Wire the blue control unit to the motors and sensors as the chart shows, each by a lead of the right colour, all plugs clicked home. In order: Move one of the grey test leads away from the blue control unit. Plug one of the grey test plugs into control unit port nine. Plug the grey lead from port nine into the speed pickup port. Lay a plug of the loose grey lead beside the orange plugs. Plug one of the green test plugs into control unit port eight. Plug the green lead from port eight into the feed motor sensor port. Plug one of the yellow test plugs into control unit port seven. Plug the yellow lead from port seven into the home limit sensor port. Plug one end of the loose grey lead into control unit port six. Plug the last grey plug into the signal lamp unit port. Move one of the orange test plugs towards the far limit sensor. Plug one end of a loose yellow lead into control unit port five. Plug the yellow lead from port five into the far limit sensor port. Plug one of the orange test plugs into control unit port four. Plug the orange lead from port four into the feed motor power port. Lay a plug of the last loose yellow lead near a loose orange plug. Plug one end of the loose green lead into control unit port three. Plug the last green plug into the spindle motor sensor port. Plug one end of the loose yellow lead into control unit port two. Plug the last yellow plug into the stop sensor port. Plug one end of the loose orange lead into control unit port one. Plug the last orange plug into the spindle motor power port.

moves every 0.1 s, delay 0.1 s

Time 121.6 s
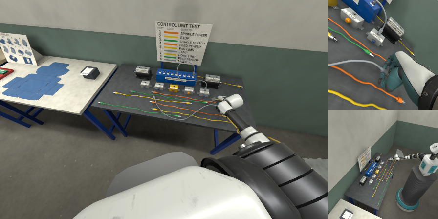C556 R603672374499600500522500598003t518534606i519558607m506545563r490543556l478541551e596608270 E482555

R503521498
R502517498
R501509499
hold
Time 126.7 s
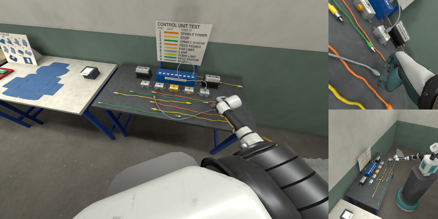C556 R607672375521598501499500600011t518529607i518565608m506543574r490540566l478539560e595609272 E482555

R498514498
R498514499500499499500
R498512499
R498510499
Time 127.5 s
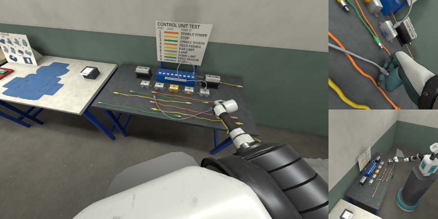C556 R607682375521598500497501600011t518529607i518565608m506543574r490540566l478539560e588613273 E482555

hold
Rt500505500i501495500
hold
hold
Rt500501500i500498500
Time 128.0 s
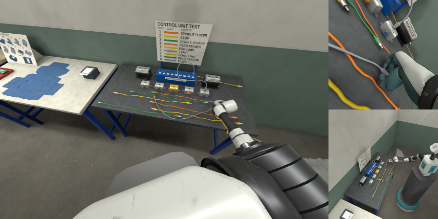C556 R607682375521598500497501600005t518532607i518561608m506543574r490540566l478539560e588613274 E482555

Rt500506496i501492496m500500498r500500499l501500499
Rt502515490i503484490m500500497r500500497l501500497
Rt503522485i505479485m500500497
Rt503521487i504481487m500500497r500500497l501500497
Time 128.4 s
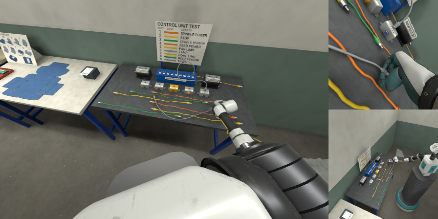C556 R607682375521598500497501600002t518534605i518559606m506543572r490540564l479539558e588613273 E482555

Rt503521488i505479487m500500497r500500497l501500498
Rm500500497r500500497l500500498
Ri505478486m500500497r500500497l500500498
Ri505478485m500500497r500500497l500500498
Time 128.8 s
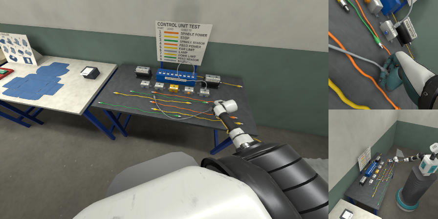C556 R607682375521598500497501600001t518535605i518559607m506543568r490540561l479539555e588613273 E482555

hold
Rt502521487m500500497r500501498l500501498
hold
hold
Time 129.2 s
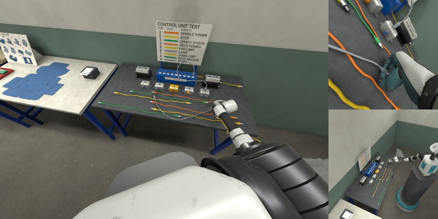C556 R607682375521598500497501600001t518535605i518559607m506543564r490541558l479540552e588613273 E482555

R504497499500501500500m500501499r499501499l500501499
R509495498500502500500
R516495498500504500500
R521496498500507500500m500501499r500502499l500501499
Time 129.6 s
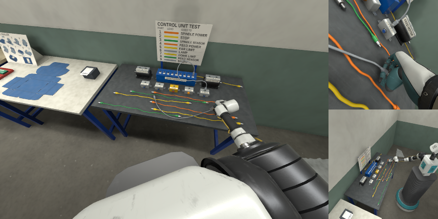C556 R611681374521598499500501600001t518535605i518559607m506544563r490541557l478541551e590612274 E482555

R526496498500509500500
R527497498501510500500
R527498497501511500500
R526498497500510499500
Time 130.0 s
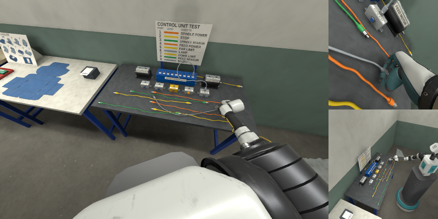C556 R622681373520598497515500599002t518535605i518559607m506545563r490543556l478542551e592610275 E482555

R523498497500508499500
R518499498500506500500
R512500498
R507500499
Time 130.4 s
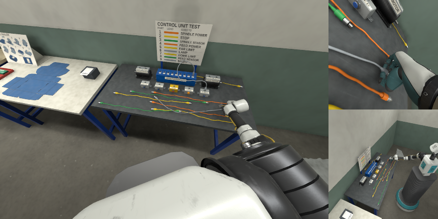C556 R630681372520598495523500597002t518535605i518559607m506545563r490543556l478542551e593608278 E482555

R503499499
hold
hold
hold
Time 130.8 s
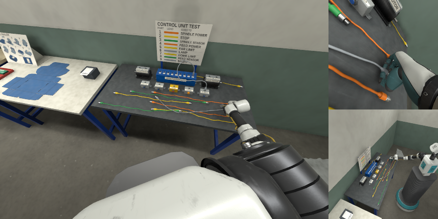C556 R631682372520598495523500597002t518535605i518559607m506545563r490543556l478542551e593608278 E482555

Rt501511495i503487493
Rt500499500i500499500
Rt500498500i498502500
Rt501497500i495504500
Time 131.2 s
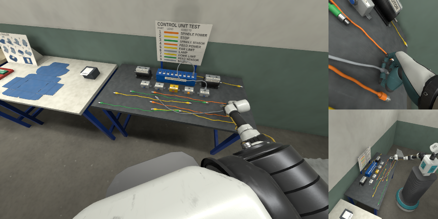C556 R631682372520598495523500597004t517534606i522560608m506545563r490543556l478542551e593608278 E482555

Rt500492499i498508499m500499503r500499502l500499501
Rt500490500i498509499m500499506r500497503l501497503
Rt499494501i498505500r500498506l500498504
Rt499499501i499501500m500500506r500499504l501499506
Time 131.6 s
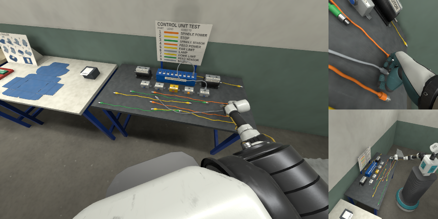C556 R631682372520598495523500597017t518525606i517569607m506544567r490541558l478540553e593608278 E482555

R499494499m500500506
R499488499t500501500r500500502l501500504
R499481499r500500502l500500502
R499477499m500500501r500500502
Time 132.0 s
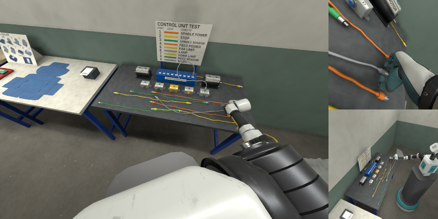C556 R631678372520598495523500597016t517525606i517569607m506544573r490540563l479540559e595606276 E482555

R499476499r500500502
R499478499r500500502l500499501
R499484499r500500502
R499491500
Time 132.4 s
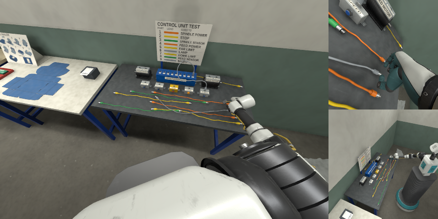C556 R631670372520598495523500597016t517525606i517569607m506544574r490540565l478539559e600602274 E482555

hold
R498498500
hold
R499493499t500502500i500499500
R500483499t501505499i501495499m500500498r500500498l501501498
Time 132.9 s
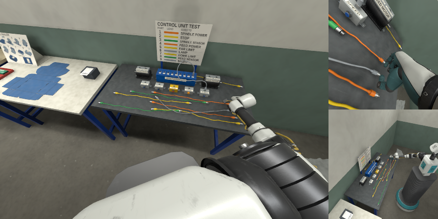C556 R631669372520598495523500597016t517525606i517569607m506544574r490540566l478539560e602601274 E482555

R500471500t500502499i500498499m500499500r500500499l501500500
R499462499t501505498i501495498m500500498r500500498l501501498
R499461499t500498501i500501501m500500501r500500501l500500501
R499466499
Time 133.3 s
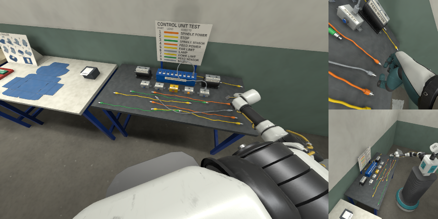C556 R632659372521598495523500597010t517529605i518565606m506543573r490540565l479539559e608593272 E482555

R498476500m500500502
R498488500
R499496499
hold
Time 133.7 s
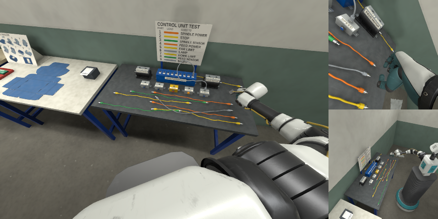C556 R631649373520598495523500597013t517527607i518566608m506544574r490540566l479539560e615581272 E482555

hold
B500499501
B499496506
B499491512
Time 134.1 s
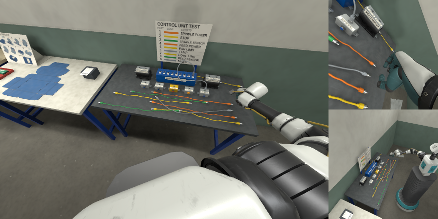C556 R631649372520598495523500597013t517527607i518566608m506544574r490540566l479539560e615580273 E482555

B498485519
B498480525
B497476531
B497473536
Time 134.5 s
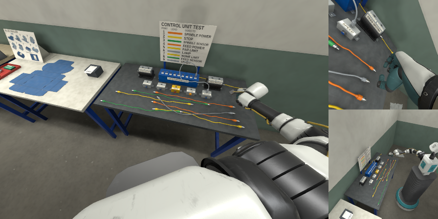C556 R632649373520598495523500597013t517527607i518566608m506544574r490540566l479539560e616581274 E482555

B496469540
B496465545
B496462549
B496461552
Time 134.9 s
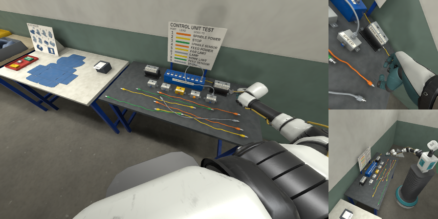C556 R632649373520598495523500597013t517527607i518566608m506544574r490540566l479539560e616581275 E482555

B496458556
B496456557
B496455558
B496455559
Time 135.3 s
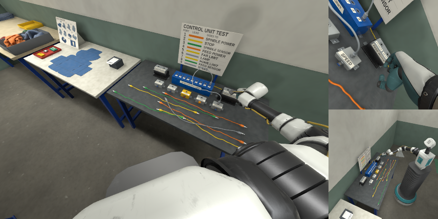C556 R632649373520598495523500597013t517527607i518566608m506544574r490540566l479539560e615581273 E482555

B496456558
B495457556
B495458555
B496460552
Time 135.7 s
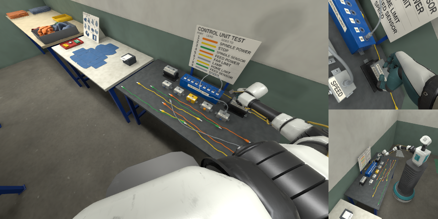C556 R631649372520598495523500597013t517527607i518566608m506544574r490540566l479539560e616580275 E482555

B497463549
B497466545
B496469541
B496473536
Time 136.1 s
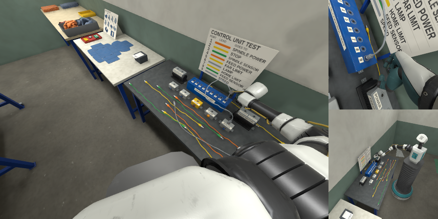C556 R631649372520598495523500597013t517527607i518566608m506544574r490540566l479539560e614580272 E482555

B497477530
B498481524
B498486518
B499491512
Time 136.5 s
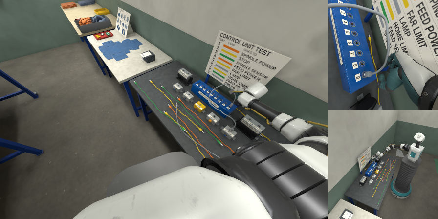C556 R631649372520598495523500597013t517527607i518566608m506544574r490540566l479539560e615580273 E482555

B500496505
hold
hold
hold
